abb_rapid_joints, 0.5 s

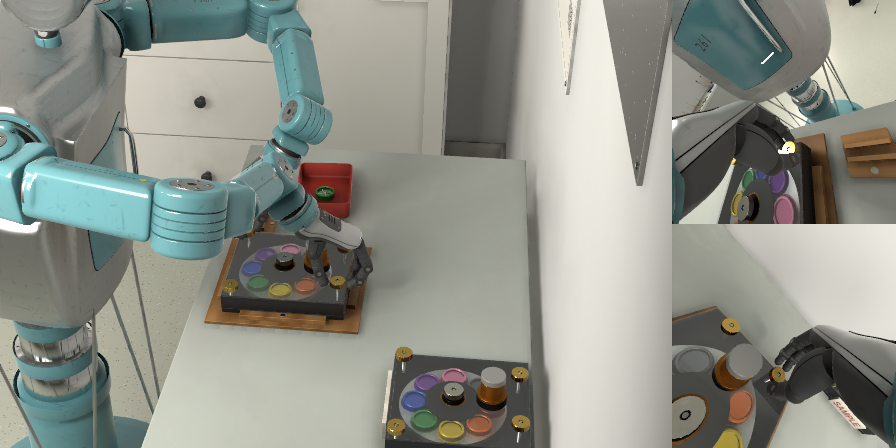R joints 103 23 -112 107 48 -66 93, 519 -49 60, -1 0 -100, 99 13 -1, 28, tips 15 25 125, 24 68 125, 6 68 125. L joints 97 30 -105 104 123 -69 -88, 351 78 60, 0 1 -100, 87 48 1, 16, tips 16 -32 124, 24 -63 125, 6 -63 124. Torso joints 270. Base. Camera 690 -1465 1150, -10 82 -57, 99 12 -1
T_ROB_R: MoveAbsJ [103.1,22.5,-112.5,107.2,48.1,-65.7,92.7], vmax, fine, tool0;
T_ROB_R: g_MoveTo 27.5;
T_ROB_R: Set_thumb [14.9,25.4,124.5];
T_ROB_R: Set_index [24.1,67.9,125.5];
T_ROB_R: Set_middle [6.2,67.9,124.8];
T_ROB_L: MoveAbsJ [97.2,29.7,-105.4,103.8,122.6,-69.5,-88.1], vmax, fine, tool0;
T_ROB_L: g_MoveTo 15.6;
T_ROB_L: Set_thumb [16.1,-32.3,123.8];
T_ROB_L: Set_index [24.1,-62.9,125.5];
T_ROB_L: Set_middle [6.3,-63.0,124.4];
Set_torso [270.3];
Set_base [0.0,0.0,0.0];

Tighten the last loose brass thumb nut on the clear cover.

T_ROB_R: MoveAbsJ [109.6,27.7,-122.0,100.0,76.9,-27.6,28.0], vmax, fine, tool0;
T_ROB_R: Set_thumb [14.8,25.9,124.5];
T_ROB_R: Set_index [24.1,68.0,125.5];
T_ROB_R: Set_middle [6.2,67.5,124.8];
T_ROB_L: MoveAbsJ [97.1,14.9,-105.3,95.5,118.8,-92.9,-120.2], vmax, fine, tool0;
T_ROB_L: g_MoveTo 0.7;
T_ROB_L: Set_thumb [15.0,-44.2,119.9];
T_ROB_L: Set_index [22.8,-56.1,123.4];
T_ROB_L: Set_middle [6.2,-57.8,122.4];
Set_base [-0.1,0.0,0.0];
